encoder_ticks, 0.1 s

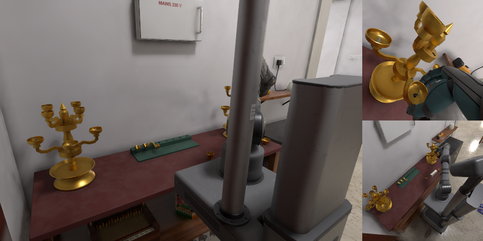R joints 47 46 -20 66 50 43 -56, 425 -483 206, 5 0 -100, 86 -52 4, 45, tips 13 9 105, 20 67 105, 5 67 106. Torso joints 561. Base. Camera -348 488 523, 80 -51 -32, -53 -85 1
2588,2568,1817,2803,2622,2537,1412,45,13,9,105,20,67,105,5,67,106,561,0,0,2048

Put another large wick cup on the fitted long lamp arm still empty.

2588,2568,1817,2803,2621,2537,1413,47,13,9,104,20,68,105,5,68,105,561,0,0,2048
